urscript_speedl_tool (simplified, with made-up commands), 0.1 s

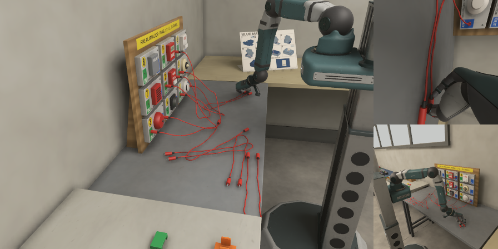R 325 629 1669, 29 68 68, -93 3 37, 8, tips 15 31 124, 16 64 125, 7 43 71. Base. Camera 1442, -2 45 89, 100 4 0

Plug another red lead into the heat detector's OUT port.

speedl(in_tool([0.005, -0.002, -0.002, 0.00, 0.00, 0.00]), a=5)
rq_move(242)
set_thumb([0.000, 0.000, 0.000])
set_index([0.000, 0.000, 0.000])
set_middle([0.000, 0.000, 0.000])
set_base([0.000, 0.000, 0.00])
